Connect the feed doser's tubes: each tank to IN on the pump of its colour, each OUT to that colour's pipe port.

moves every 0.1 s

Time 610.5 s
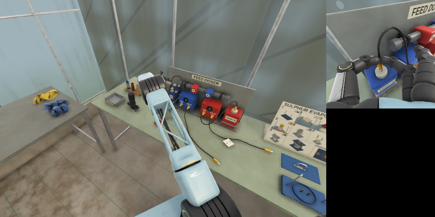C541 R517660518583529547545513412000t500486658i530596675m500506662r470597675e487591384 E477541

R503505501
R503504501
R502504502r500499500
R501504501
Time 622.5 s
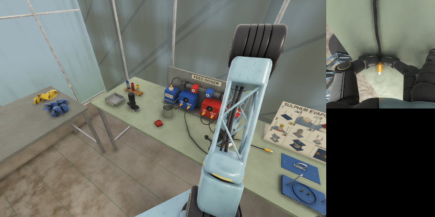C541 R580715368502600502582497557002t500484656i530624658m500510659r470624658e560533348 E477541

R500493500t500521486i500493506m500467473r500491508
R500487500t500520488i500492506m500469476r500492507
R500483500t500516490i500492506m500474481r500492506
R500480500t500513493i500492506m500478486r500492506
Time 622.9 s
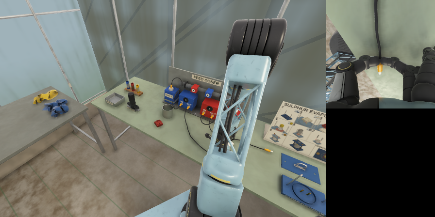C541 R580710368502600502582497557000t500486656i530614666m500509659r470612667e556530345 E477541

R500479500t500510495i500492505m500482489r500490507
R500480500t500509496i500492505m500483491r500495503
R500483500t500510495i500492505m500483490r500498501
R500490500i500492505r500501499
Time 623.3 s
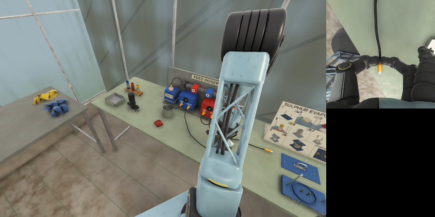C541 R580702368502600502582497557000t500486657i530605672m500509660r470602674e549525339 E477541

Ri500492504
Ri500496502
Ri500497501
Ri500497501
R500499500
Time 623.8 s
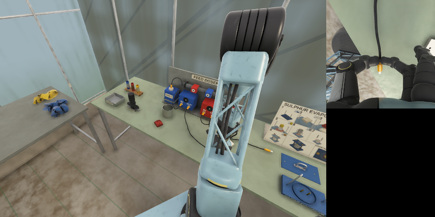C541 R580702368502600502582497557000t500486657i530597676m500509660r470602674e548525339 E477541

R499491501i500497501r500506496
R498482504500499500500
R495473509500494500500
R493468516500488500500
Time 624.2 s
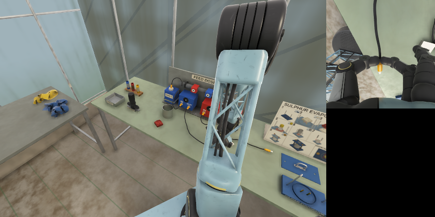C541 R579694371502600502579497561000t500486657i530595676m500509660r470603673e544522334 E477541

R490464524499481500500t500512494m500481488
R488461530499476500500t500514492m500478485
R487461535499472500500t500516490m500474481
R488462537499469499500t500518488m500471478
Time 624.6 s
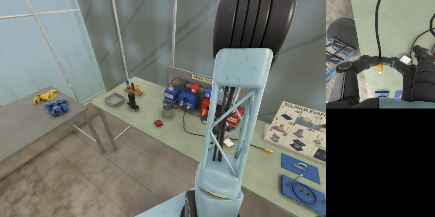C541 R574678384502600502553498585000t500486657i530594676m500509660r470603673e538517324 E477541

R489464538500467499500t500520487m500469475
R490465538500467499500t500522485m500466472
R493467537500467499500
R494468538500467499500
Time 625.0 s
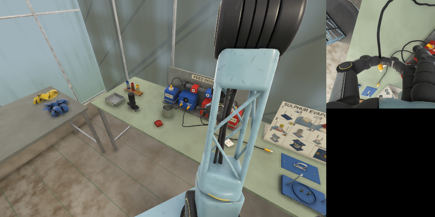C541 R571664399503600503508497600000t500487658i530594676m500508660r470603673e537515320 E477541

R495470539500468499500t500522484m500466472
R495472540500468499500
R496476543500468498500
R497480546500467498500t500523483
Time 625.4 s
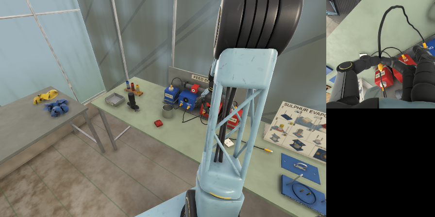C541 R569653416504600503462498593000t500487658i530594676m500508660r470603673e538516323 E477541

R497490550500468498500
R499499552501469498500
R502511553501470498500
R505518551501473499500
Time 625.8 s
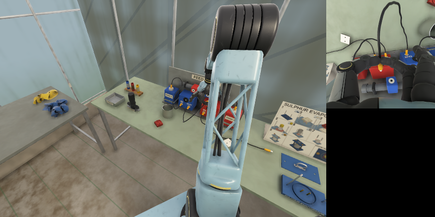C541 R569653437504600505426500567000t500487658i530594676m500508660r470603673e541523336 E477541

R509520546501478499500
R512517539501484499500
R513511530
R512506523501498500500
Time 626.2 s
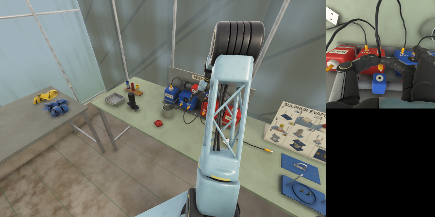C541 R574660452504600505415501552000t500487658i530594676m500508660r470603673e546532350 E477541

R508503513
R503501505501500500500t500520486i500498501m500469476r500503498
Rt500517489i500493503m500473481r500501500
Rt500514491i500492503m500478485r500499500
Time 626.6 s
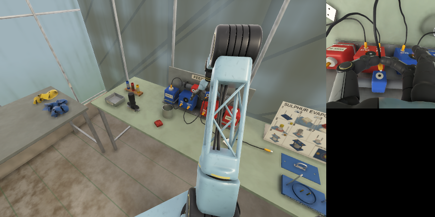C541 R575660455504600506415500552000t500486659i530591678m500508661r470603673e548535353 E477541

R500500499501500499500t500512493i500496502m500482489r500501499
R499500498506502497500t500511493i500502499m500484490
R498500498511503493500t500509495i500508497m500487493r500500499
R497499497513504491500t500507496i500512495m500491495r500502498
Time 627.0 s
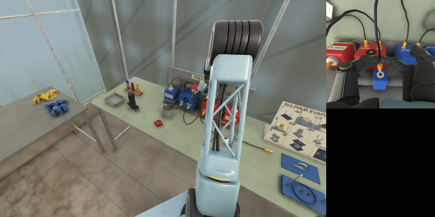C541 R575660455510598516416500554000t500486659i530593677m500508661r470602673e545532350 E477541

R497500498512504492500t500505497i500516492m500493496r500504497
R499500499508503495500t500506496i500515492m500492495r500507495
Rt500507496i500512493m500491495r500507495
Ri500508495m500490494r500506496
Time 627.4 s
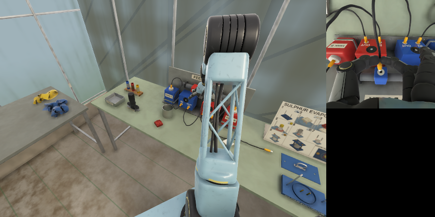C541 R574660454517596524418500557000t500486660i530610669m500508662r470609668e539528345 E477541

Rt500508495i500503498m500489493r500503498
Ri500499500m500488493r500500501
Ri500497502r500497502
R501499502499499501500t500509494i500496502m500487492r500496503
R502498505496497502500i500496502m500486492r500495503
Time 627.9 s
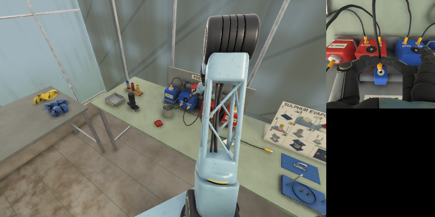C541 R575660455516596524418500557000t500486660i530609669m500508661r470609669e540528346 E477541

R504498507495496503500t500510494i500496502m500486491r500496502
R504499507496497503500i500497502m500485491r500496502
R503499506t500511493m500484490
R502500504i500497502r500497502
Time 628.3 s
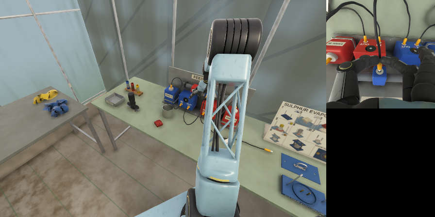C541 R576659457512597519416500554000t500486660i530605671m500508661r470604671e543531349 E477541

R502502504t500512493i500496502m500483489r500496502
R503504503t500512492i500495502m500482488r500496502
R503503503t500513492i500495502m500481488r500496502
R502501504i500496502m500481487r500496502
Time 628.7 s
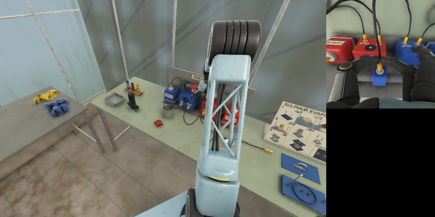C541 R577661459512597519416500554000t500486659i530599674m500508661r470600673e544532350 E477541

Ri500497502m500480487r500496502
R501499501i500497502r500496502
Rt500514491m500479486
Rt500513491i500498501m500480487
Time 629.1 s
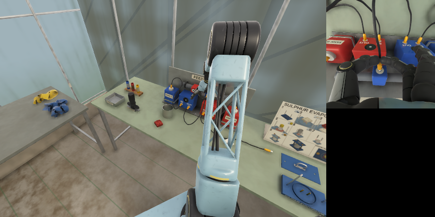C541 R577660459512597520416500554000t500486659i530596676m500508661r470596675e544532351 E477541

Rt500515490m500477484
R500499501500499500500i500501500r500501500
R499499502500497500500t500516489i500503499m500476483r500503499
R499499502500496500500i500505498r500504498
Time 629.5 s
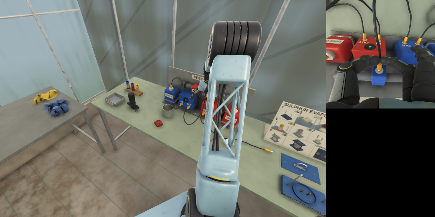C541 R577660459512597520414500551000t500486659i530598675m500508661r470598675e545532351 E477541

R499499502500495500500t500517489i500505497m500475482r500505497
R500499503500496500500t500517488i500504497m500474481
R503499506i500503498r500504498
R504499507t500518487m500473480
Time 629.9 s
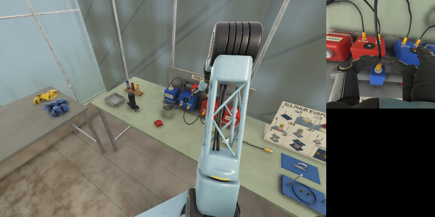C541 R577660461511597520412500548000t500486659i530602672m500508661r470603672e546533351 E477541

hold
Rt500519487m500472479r500499500
Rm500471478
Rt500520486i500499501r500499501
R502500503i500498501m500470477r500499501
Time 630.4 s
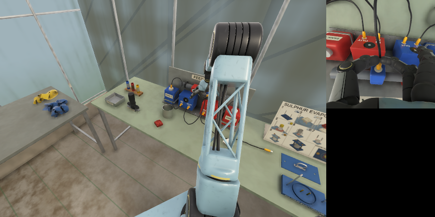C541 R578660461511597520412500548000t500486659i530603672m500508661r470602672e546533351 E477541

R504500505m500470476
R505499507t500521485i500498501m500469476r500498501
R507499508m500469475r500498501
R508499509i500498501m500468474r500498501
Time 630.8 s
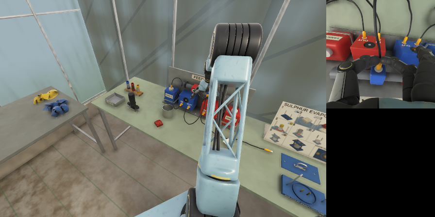C541 R579660462511597520412500548000t500486659i530601673m500508661r470601674e547533352 E477541

R509499511t500522484r500498501
R509498512i500498501m500467473r500498501
R509499511t500522483i500498501m500466472r500498501
R511498512t500523483r500498501
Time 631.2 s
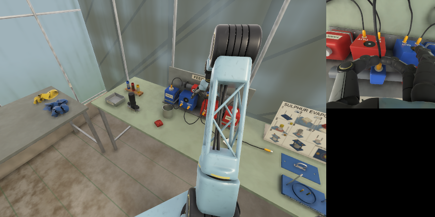C541 R579660463511598519412500548000t500486659i530599674m500509661r470599674e548534354 E477541

R501501502500500500500
R501500501t500523482i500498501m500465470r500498501
hold
Rt500524482i500497501m500464470r500498501
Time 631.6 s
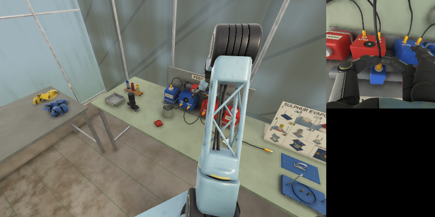C541 R579660462511598519412500548000t500487659i530596676m500508661r470597676e547534352 E477541

R502500502m500464469r500498501
Rr500498501
R501499502501500500500
R501499501
R500499500
Rr500499500
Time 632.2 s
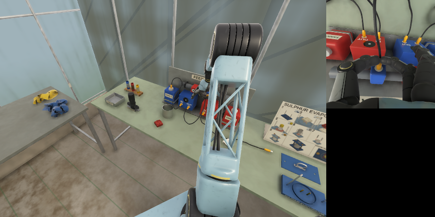C541 R578660462511597520412500548000t500487659i530595676m500508661r470595676e547534352 E477541

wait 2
Rt500522483i500502499m500467472r500502499
Rt500510491i500512494m500483485r500513493
Rt500494497i500519490m500506496r500521488
R500500499t500486500i500523486m500516499r500523486
R501499499t500485501i500518487m500519500r500520486
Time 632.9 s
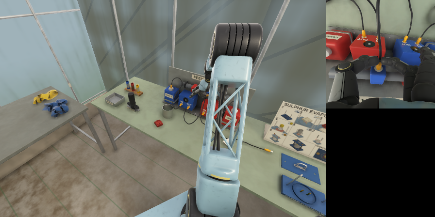C541 R578660462511597520412500548007t500482657i530612667m500513658r470613666e547534352 E477541

Rt500488501i500512490m500515502
Rt500495500m500505501
Rt500499499
hold
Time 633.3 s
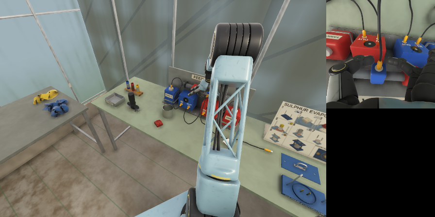C541 R579660462511597520412500548030t500472658i530624657m500526660r470624657e547533352 E477541

Rt500501500
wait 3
R499500499
R498497497
R496490493
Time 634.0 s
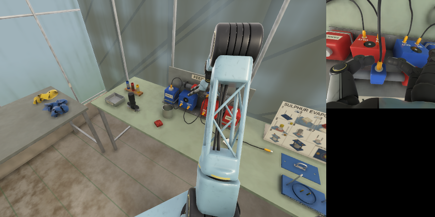C541 R578660461511597520412500548029t500473658i530624657m500525660r470624657e547533351 E477541

R493482486
R491477478
R495477468
R508481458499501500500
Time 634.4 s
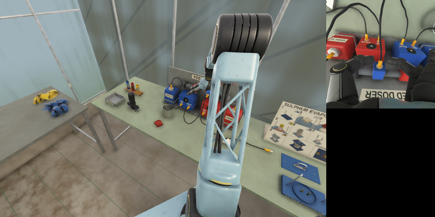C541 R576652453511597520412500548029t500473658i530624657m500525660r470625657e545526342 E477541

R524488452498503501500
R537495451498506502500
R544500453497509502500
R547502454497511502500
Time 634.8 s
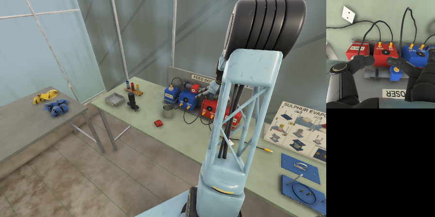C541 R588649433511598518416499554029t500473658i530624657m500525660r470625657e548520329 E477541

R546503455497512502500
R546505454497513502500
R545507454497513503500
R545509454497514503500
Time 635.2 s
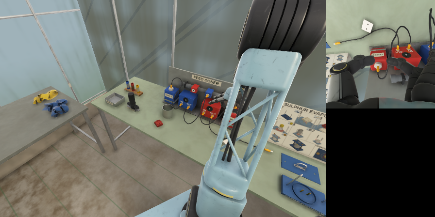C541 R607651415510599513427498568029t500473658i530624657m500525660r470625657e553518323 E477541

R546512455497515503500
R547515458497515503500
R548518462497515503500
R551522466497516503500
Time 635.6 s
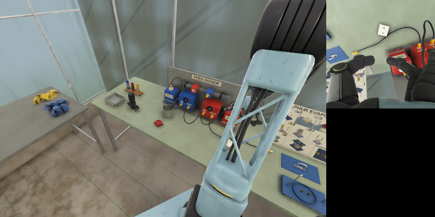C541 R626657397507599507443498582029t500473658i530624657m500525660r470625657e560519322 E477541

R553526472498516503500
R554530479498515503500
R554533484499514503500
R553536489499513503500
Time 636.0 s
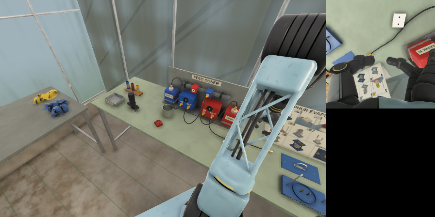C541 R648669388503600503462498593029t500473658i530624657m500525660r470625657e574527330 E477541

R551539492499512502500
R548541496500510502500
R541540498500508501500
R531536499500505500500
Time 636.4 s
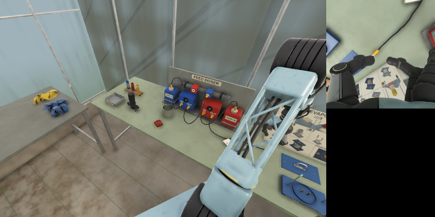C541 R667685385499600502477498597029t500473658i530624657m500525660r470625657e592541339 E477541

R520530500
R510523501
R504515500
R501507500
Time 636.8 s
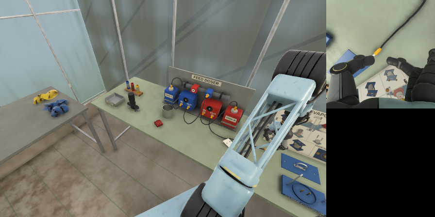C541 R673695385499600502479498598029t500473658i530624657m500525660r470625657e598549342 E477541

R500501500
hold
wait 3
R499500500
hold
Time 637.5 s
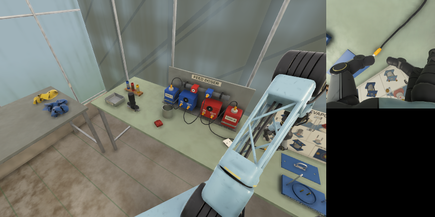C541 R673696385500600502478498598029t500473658i530624657m500525660r470625657e599549342 E477541

hold
hold
R498508501t500499500m500501500
R496516502
R495524503e505512509
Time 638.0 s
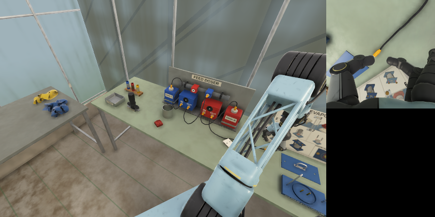C541 R672699386500600502478498598030t500472658i530624657m500526660r470625657e599550343 E477541

R496526503e506514510
R497526502501500500500e508514508
R497525501
R499521500
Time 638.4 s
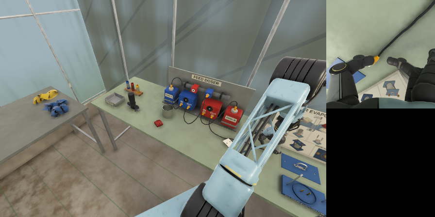C541 R671709387500600503478497598031t500472658i530624657m500526660r470625657e602556347 E477541

R499516500
R500511501
R500506500
R500503500
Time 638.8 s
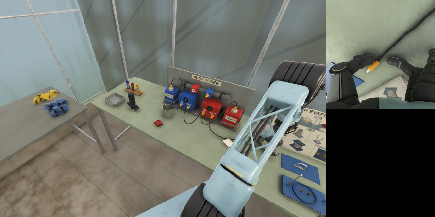C541 R671714387500600503478497598031t500472658i530624657m500526660r470625657e604559348 E477541

hold
hold
Rt500502500m500498500
Rt500505500m500495500
Rm500495500
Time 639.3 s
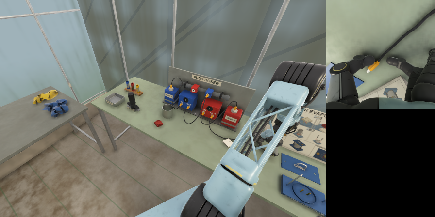C541 R671715387500600503478497598028t500473658i530624657m500525660r470625657e604559348 E477541

Rt500504500m500495500
Rt500503500m500495500
Rm500495500
Rt500503500m500495500
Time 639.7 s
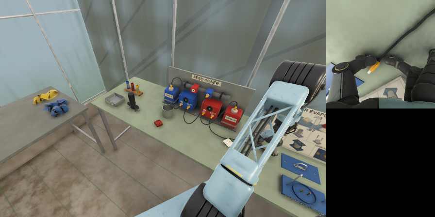C541 R671715387500600503478497598018t500477658i530624657m500518660r470625657e604559348 E477541

Rt500503500m500495500
Rt500504500m500495500
Rt500504500m500495500
Rt500504500m500495500
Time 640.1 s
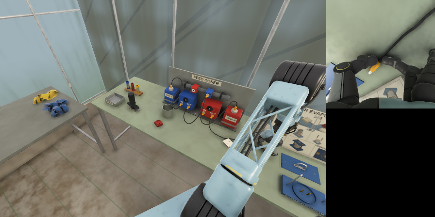C541 R671715387500600503478497598010t500480658i530624657m500514660r470625657e604559348 E477541

Rt500504500m500494500
Rt500504500m500494500
Rt500505500m500494500
Rt500505500m500494499
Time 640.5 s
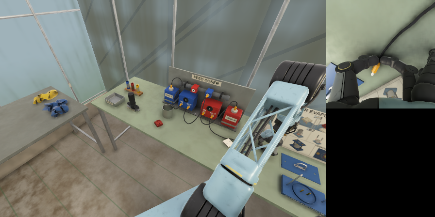C541 R671715387500600503478497598001t500484659i530624657m500509662r470625657e604559348 E477541

Rt500502499m500498498
Rt500509494i500497503m500484490r500498501
Rt500517488i500494505m500472479r500495504
R499500500t500523483i500493506m500464469r500492506
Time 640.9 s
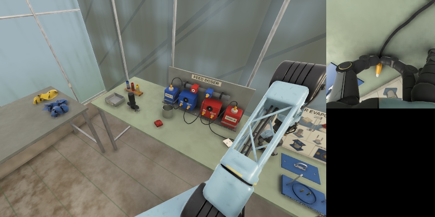C541 R671715387500600503478497598000t500485658i530622659m500507661r470622659e604559348 E477541

R499496500i500492506r500492506
R500491500i500492506r500492506
R500486500i500492506r500492505
R500482500i500492505r500492505
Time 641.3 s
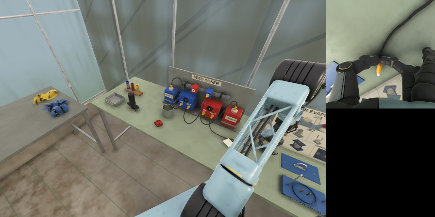C541 R671713387500600503478497598000t500486658i530614665m500507661r470614665e603557347 E477541

R500479500i500492505r500492505
R500479499i500492505r500492505
R500480500i500492505r500492505
R500483500i500492504r500492504
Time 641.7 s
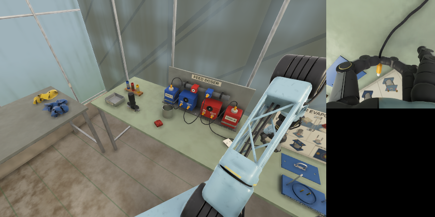C541 R671703387500600503478497598000t500486658i530603672m500507661r470603672e600552345 E477541

R500490500i500493503r500492504
Ri500495502r500494503
Ri500496502r500496502
hold
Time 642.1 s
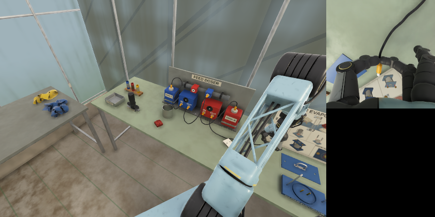C541 R671701387500600503478497598000t500486658i530597675m500507661r470596676e599551344 E477541

hold
R498491500
R495482501
R487471502
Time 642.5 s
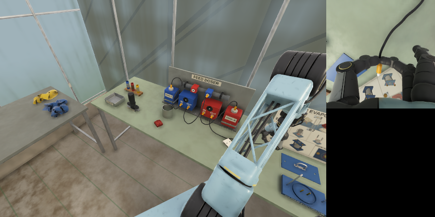C541 R670698387500600503478497598000t500486658i530594676m500507661r470595676e597549343 E477541

R479466503500499501500
R470459505500496501500
R463456506499494501500
R456454509499492501500
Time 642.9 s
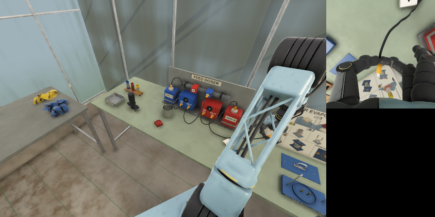C541 R659682389499600503474497596000t500486658i530594676m500507661r470595676e586537338 E477541

R453454512499491501500
R451456514499490502500
R449458517499489502500
R449462521499489502500
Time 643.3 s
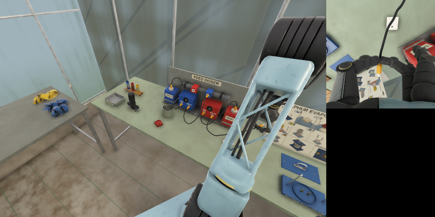C541 R639664394498600502461497592000t500486658i530594676m500507661r470595676e572526330 E477541

R448465525499488502500
R448469529499488502500
R448473534499488501500
R448479537499488501500
